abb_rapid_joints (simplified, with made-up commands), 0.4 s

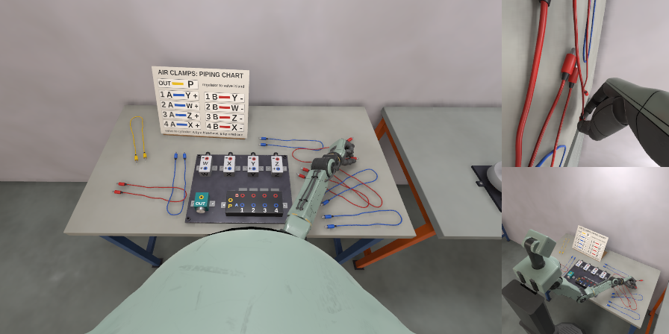R joints 29 22 68 -34 -27 -32, 679 -436 35, 6 -86 -50, 100 6 2, 0, tips 19 44 148, 21 71 150, 8 52 80, -13 49 71. Torso joints 713. Base. Head 0 56. Camera 101 0 821, 56 0 -83, 0 -100 0
MoveAbsJ [28.9,21.9,67.6,-34.3,-27.2,-32.0], v10, fine, tool0;
g_MoveTo 0.0;
Set_thumb [19.4,44.2,148.1];
Set_index [21.4,71.0,150.4];
Set_middle [8.0,52.5,79.6];
Set_ring [-13.4,49.3,71.3];
Set_torso [713.3];
Set_base [0.0,0.0,0.0];
Set_head [0.1,56.0];

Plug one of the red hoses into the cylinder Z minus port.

MoveAbsJ [28.8,21.7,70.3,-32.0,-29.4,-34.7], v40, fine, tool0;
Set_thumb [20.5,52.6,146.1];
Set_index [22.5,61.1,147.5];
Set_middle [8.0,53.5,75.5];
Set_ring [-13.4,50.3,68.3];
Set_base [-0.2,0.0,0.0];
